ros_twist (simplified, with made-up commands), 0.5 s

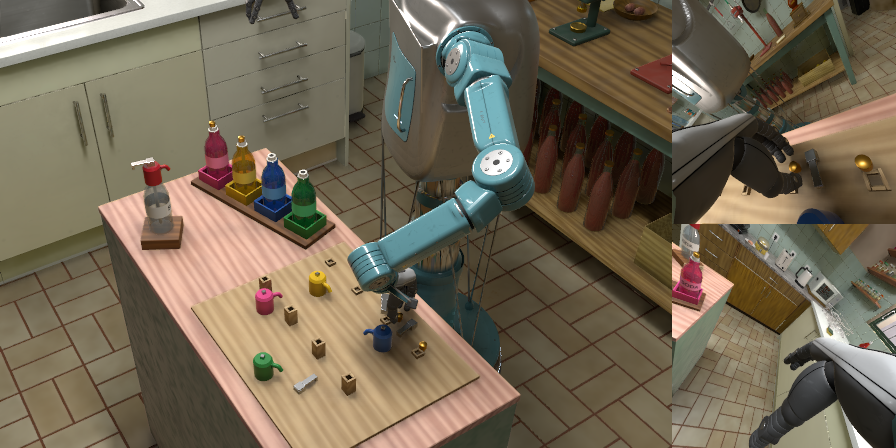R 357 -426 1124, 0 0 -100, 100 0 0, 96, tips 15 -12 123, 21 106 124, 4 106 125. L 251 507 917, 0 0 -100, 64 77 0, 27, tips 15 -26 125, 24 -67 125, 6 -68 125. Base. Camera 609 1622 2098, -16 -76 -63, -98 20 0

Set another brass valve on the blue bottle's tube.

right_twist: {linear: {x: 0.000, y: 0.000, z: 0.000}, angular: {x: 0.00, y: 0.00, z: 0.00}}
right_gripper: {position: 0.096}
right_thumb: {thumb_x: 0.000, thumb_y: 0.000, thumb_z: 0.000}
right_index: {index_x: 0.000, index_y: 0.000, index_z: 0.000}
right_middle: {middle_x: 0.000, middle_y: 0.000, middle_z: 0.000}
left_twist: {linear: {x: 0.000, y: 0.000, z: -0.013}, angular: {x: 0.00, y: 0.00, z: 0.00}}
left_gripper: {position: 0.006}
left_thumb: {thumb_x: 0.000, thumb_y: -0.016, thumb_z: 0.000}
left_index: {index_x: 0.000, index_y: 0.017, index_z: 0.000}
left_middle: {middle_x: 0.000, middle_y: 0.017, middle_z: 0.000}
cmd_vel: {linear: {x: 0.000, y: 0.000}, angular: {z: 0.000}}
